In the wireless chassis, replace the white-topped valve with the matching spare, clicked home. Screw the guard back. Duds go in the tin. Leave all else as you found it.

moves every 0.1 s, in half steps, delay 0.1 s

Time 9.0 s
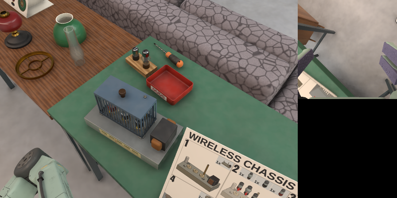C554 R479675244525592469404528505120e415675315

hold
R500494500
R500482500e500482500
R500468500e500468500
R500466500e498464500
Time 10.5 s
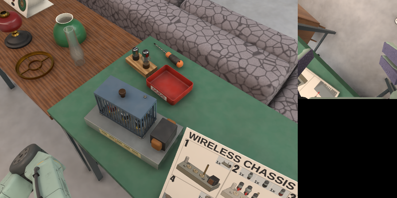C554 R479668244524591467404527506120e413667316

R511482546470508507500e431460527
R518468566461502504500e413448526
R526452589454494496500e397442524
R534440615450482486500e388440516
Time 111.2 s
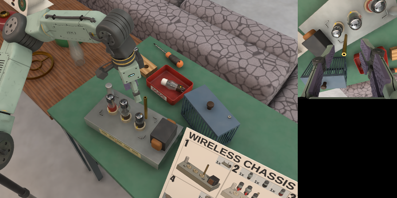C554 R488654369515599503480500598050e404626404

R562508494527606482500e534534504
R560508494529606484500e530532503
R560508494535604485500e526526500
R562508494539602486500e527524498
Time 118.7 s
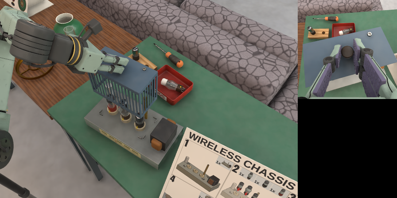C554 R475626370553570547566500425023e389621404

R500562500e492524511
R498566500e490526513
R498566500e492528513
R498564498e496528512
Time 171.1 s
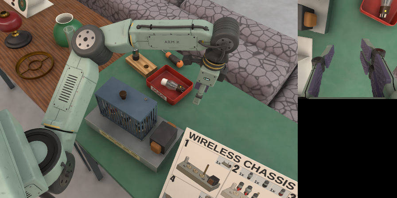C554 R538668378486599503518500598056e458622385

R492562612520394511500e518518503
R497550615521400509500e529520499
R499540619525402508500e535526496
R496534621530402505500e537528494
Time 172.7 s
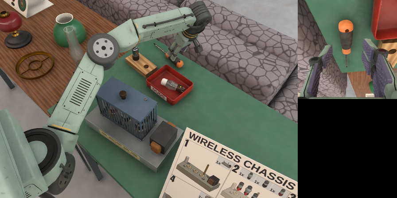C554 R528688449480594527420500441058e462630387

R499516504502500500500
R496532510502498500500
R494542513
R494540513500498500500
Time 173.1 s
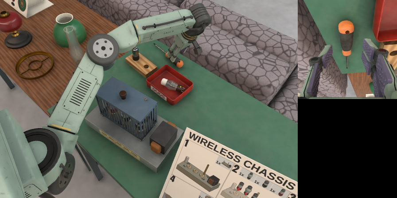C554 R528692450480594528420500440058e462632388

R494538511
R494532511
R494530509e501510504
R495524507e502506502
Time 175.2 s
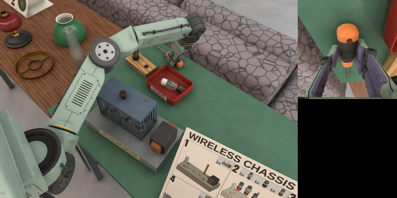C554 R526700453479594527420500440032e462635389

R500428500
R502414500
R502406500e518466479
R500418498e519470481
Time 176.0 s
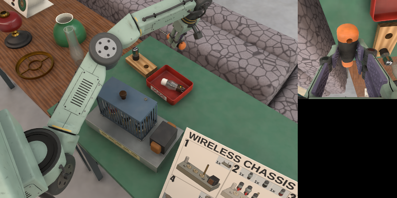C554 R526675453480594527420500440032e465627384

hold
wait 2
R496488489497498493500
R490474472494496487500
R482454452490494476500e411474522
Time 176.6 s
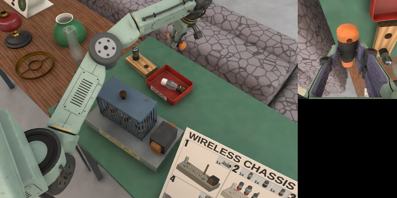C554 R526673452482595526421502439032e461624385

R476442437487494469500e390486528
R471430430483492465500e383506531
R470426424480492462500e389508522
R468426422478492462500
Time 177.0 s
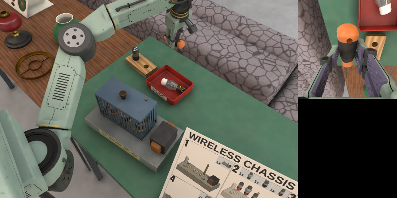C554 R521661438502598517425513435032e437623391

R469426420476492464500
R467428418474492463500
R467430416472492463500
R467432416469494465500e414516494
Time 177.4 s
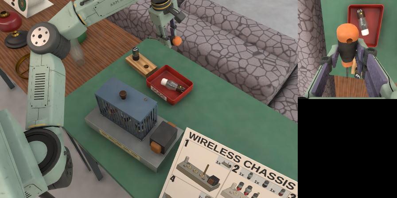C554 R514646422528596503434521428032e417623390

R465434415469496467500e420520493
R465434415467496466500e424530494
R464436413465496466500e426538494
R464438413465496468500e432542493
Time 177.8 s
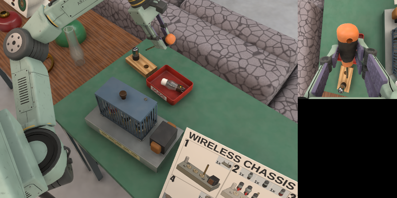C554 R507633404551585485443521421032e401629389

R462438413465498468500e435546491
R460438410463498468500
R460440410461498467500
R461444415462500469500
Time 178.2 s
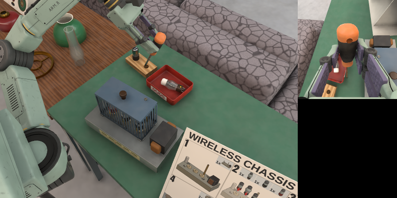C554 R499620386569566469449513415032e388638386

R462450421464502472500e455558489
R468476434469502479500
R476504449476502484500
R488522474486502490500
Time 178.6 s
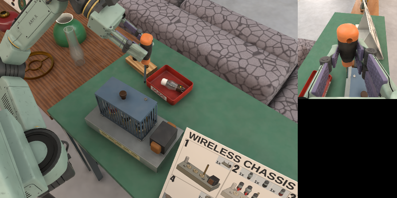C554 R492613371579544457451502413032e379650384

R495526491
R498518500
R500508500
hold
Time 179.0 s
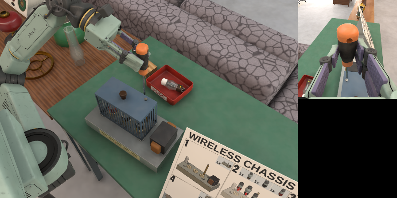C554 R491618369580540454450500413032e378655384

hold
R502508500
R502518500
R504522503
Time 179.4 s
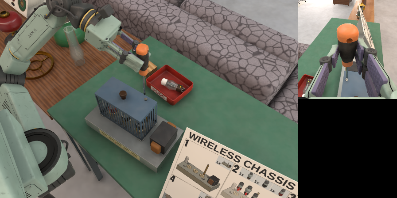C554 R492619369579540454450500413032e378657384

R502520502
R502512500
hold
R500500500
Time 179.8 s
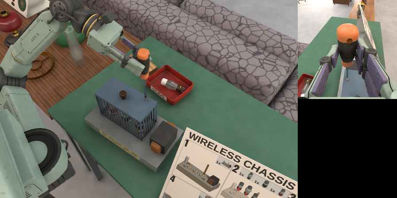C554 R492622369580540454450500413032e378659384

hold
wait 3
R498500502
hold
hold
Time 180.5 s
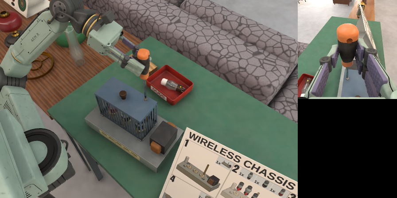C554 R492622369580540454450500413032e377659384

hold
R502502498
R503506496
R503510496
R500510498
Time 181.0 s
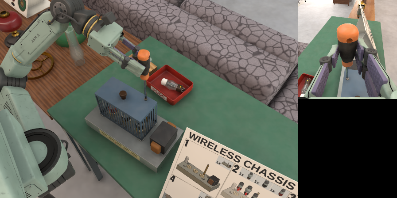C554 R492623369580540454450500413032e377659384

R500506500
hold
R502504500498500500500
hold
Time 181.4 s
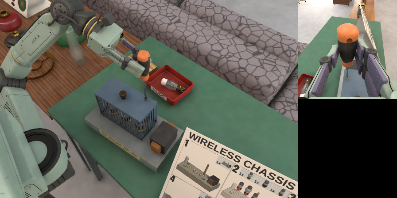C554 R492624369580539454450500413032e377660384

hold
R504504499500512500500
R504504501500526500500e539506525
R504504503500534500500
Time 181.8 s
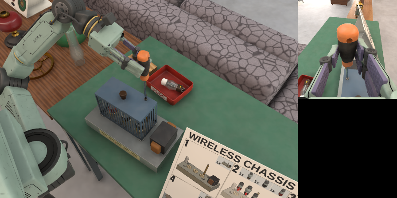C554 R492624369576539448443500418032e381661386

R504504503500536500500
R504504501500536500500
R504504501500538500500
R504504501500540500500
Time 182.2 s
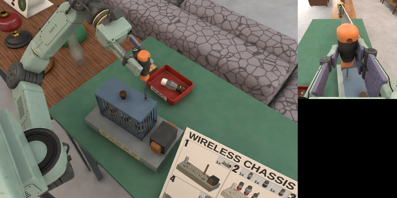C554 R493624369560539431425500434032e393662392

R504504501500540500500
R504504499500542500500
R504504499500542498500
R504504499500538498500
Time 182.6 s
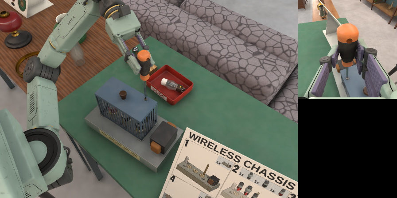C554 R493624370541540418410500456032e406661397

R504504499498532500500e549494510
R502504498498522498500
hold
hold
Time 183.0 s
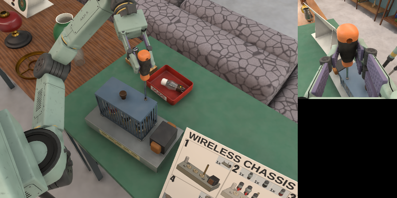C554 R494624370530539413406500467032e412659398

R501504496500500500500
R501502496500494500500
R500486498
R502470502500498500500
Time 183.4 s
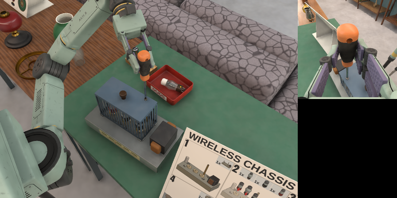C554 R494623370533539414407500464032e411659398

R504470515508500501500
R511486532519500505500
R519514556535498512500
R526538577546498516500
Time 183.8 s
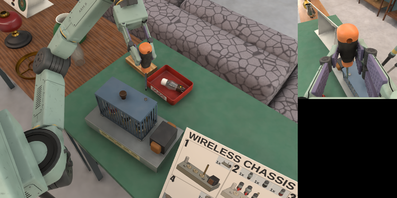C554 R496620376531552420407501464032e416649398

R529552592554498519500e534422489
R534558601557498522500e524400478
R534564601555498523500e527400474
R535570597547498524500e536424476
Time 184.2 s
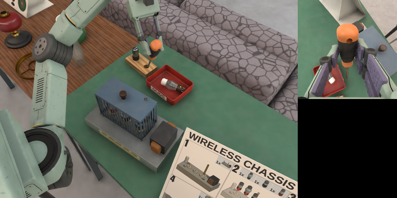C554 R503632396521581445407500464032e423632394

R540576590537498524500e554450482
R543584584528498527500e569470487
R545588572518498527500e583484489
R544592568512496528500e596492485
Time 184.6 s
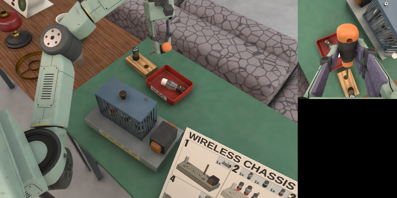C554 R511649413505592461408489463032e437625392

R544594566514496529500e606504483
R543594570518494527500e609518477
R539590573529494523500e592526481
R533592580539492521500e571530485
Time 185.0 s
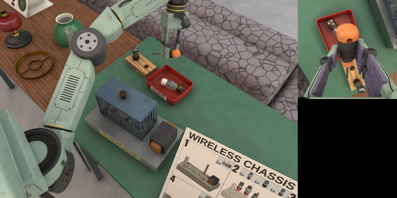C554 R520667427489595471413477457032e459629388

R528588586550490516500e536522492
R524586591559490512500e510510500
R520580586560490506500
R516574576554492503500
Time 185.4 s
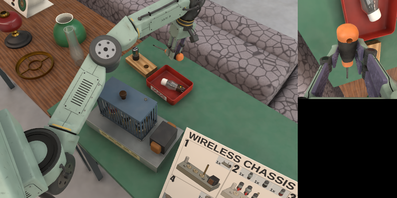C554 R524685445480598506418487444032e464632387

R511560555540496501500
R507550534526498500500
R503544519514498498500
R502542511508498499500
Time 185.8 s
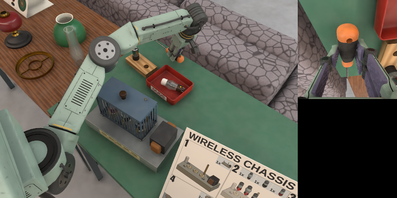C554 R526696453480595525420499440032e462635389

R501538506
R502530502e500506500
R500516500502500500500
hold
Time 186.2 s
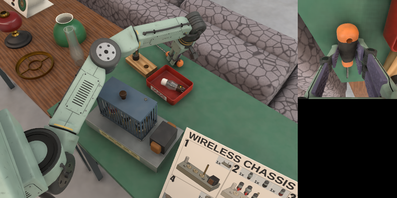C554 R526702454479594527420500440032e462636389

hold
hold
R500500500500500500523
hold
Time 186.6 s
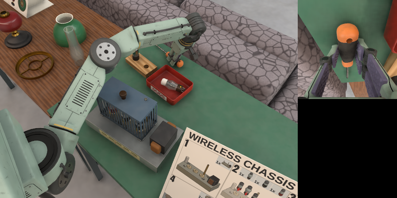C554 R526702453479594527420500440033e462636389

hold
hold
hold
hold
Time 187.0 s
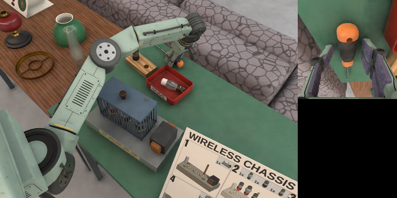C554 R526702453479594527420500440055e462636389

R500496500
R500480498
R503458494500500500503
R504440490
R500428488500500500515
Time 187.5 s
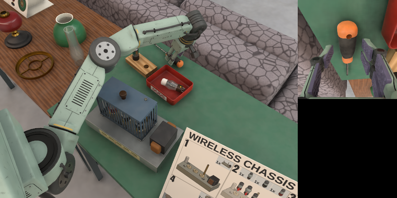C554 R527696453479594527420500440057e462633388

R487414480
R475400469e461452493
R467398464e456460499
R469406468
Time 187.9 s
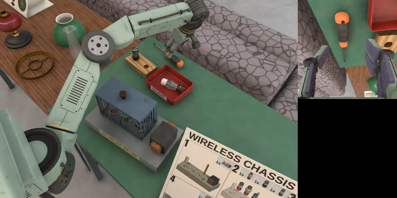C554 R524677448480594528420500440070e456624387

R477432478
R486456484
R493482493
R498494498
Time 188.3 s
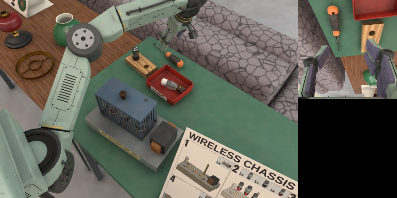C554 R519665443480594528420500440070e452620386

hold
hold
hold
hold
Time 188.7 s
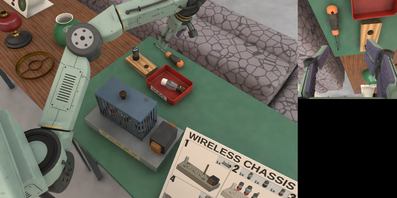C554 R519664443479594527420500440070e452620386

hold
hold
hold
hold
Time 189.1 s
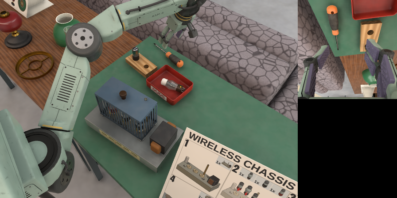C554 R519664443479594527420500440070e452620386

done
